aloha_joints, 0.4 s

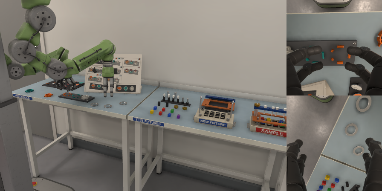R joints 30 -36 76 71 123 145 65, 372 -367 135, 0 0 -100, 89 46 0, 126, tips 18 -74 147, 18 74 147, -18 74 147, -18 -74 147. L joints -26 -1 28 81 128 138 61, 445 16 56, -1 -1 -100, 4 100 -1, 45, tips 19 30 130, 18 -30 131, -18 -30 131, -18 30 131. Torso joints 765. Base. Camera -781 -1063 612, 86 36 -36, 39 -92 1
[-0.455, -0.017, 0.480, 1.421, 2.236, 2.409, 1.071, 0.36, 0.019, 0.030, 0.130, 0.018, -0.030, 0.131, -0.018, -0.030, 0.131, -0.018, 0.030, 0.131, 0.528, -0.623, 1.328, 1.237, 2.140, 2.523, 1.129, 1.00, 0.018, -0.074, 0.147, 0.018, 0.074, 0.147, -0.018, 0.074, 0.147, -0.018, -0.074, 0.147, 0.765, 0.000, 0.000, 0.000]

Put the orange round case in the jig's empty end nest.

[-0.223, -0.220, 0.572, 1.547, 2.199, 2.450, 0.781, 0.36, 0.019, 0.030, 0.130, 0.018, -0.030, 0.130, -0.018, -0.031, 0.131, -0.018, 0.030, 0.130, 0.527, -0.623, 1.328, 1.238, 2.139, 2.523, 1.130, 1.00, 0.018, -0.074, 0.147, 0.018, 0.074, 0.147, -0.018, 0.074, 0.147, -0.018, -0.074, 0.147, 0.765, 0.000, 0.000, 0.000]
